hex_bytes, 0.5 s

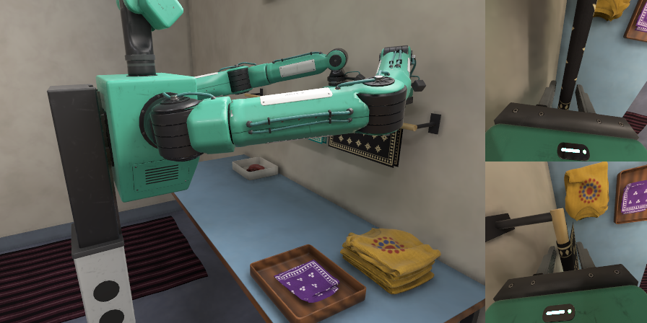R 456 225 971, 10 99 6, -88 12 -46, 42. L 350 224 1183, 11 99 5, -89 12 -45, 40. Base. Camera 637, -1 31 95, 100 3 0

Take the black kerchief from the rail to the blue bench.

7FD8007ED800800800A4C7FD80E7F1800800800A2F800800800
